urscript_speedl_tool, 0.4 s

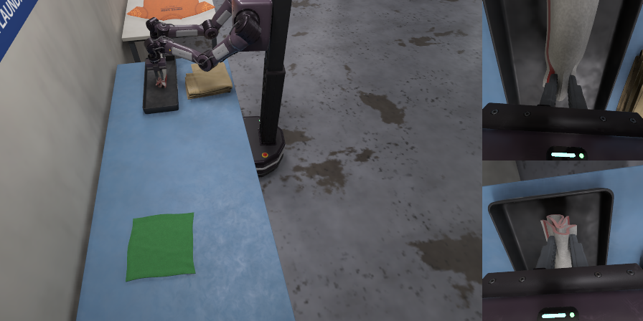R -526 1022 1637, 0 100 0, 99 0 15, 20. L -496 1032 1418, 0 100 0, 99 0 15, 15. Base. Camera 1105, 0 80 60, 100 0 0

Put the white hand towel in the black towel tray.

speedl(in_tool([0.000, -0.004, 0.007, -0.01, -0.01, 0.00]), a=5) # right
rq_move(93) # right
speedl(in_tool([-0.002, -0.003, 0.009, -0.01, 0.00, 0.00]), a=5) # left
rq_move(92) # left
set_base([0.000, 0.000, 0.000])
